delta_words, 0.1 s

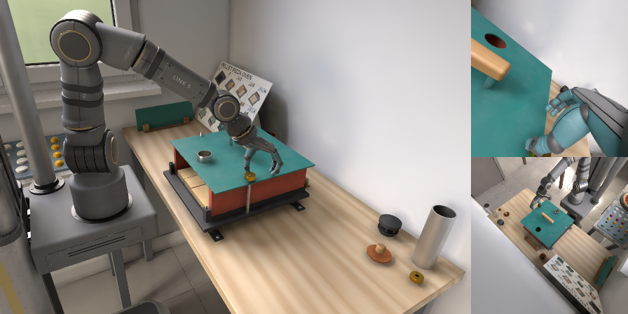R 84 438 728, -1 100 0, 99 1 16, 52, tips 17 4 104, 18 68 105, 3 69 105. Base. Camera 601, 2 48 88, 100 -4 0

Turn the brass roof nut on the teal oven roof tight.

R right 9 near 9 tipaway 0 close 8t496509501i500500500m500500500 B500500500
